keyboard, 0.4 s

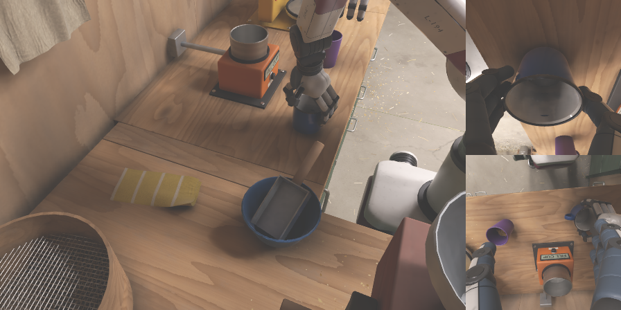R 284 393 870, 0 100 0, -41 0 -91, 126, tips 0 -75 145, 23 74 147, 0 74 147, -23 74 147. L 181 630 753, 13 98 16, -80 0 60, 85, tips 0 53 145, 23 -46 147, 0 -49 147, -23 -48 147. Camera 689, -2 73 68, 100 3 0

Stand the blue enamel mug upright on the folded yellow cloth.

L> x11 thumb 0 -5 0 index 0 6 0 middle 0 5 0 ring 0 6 0
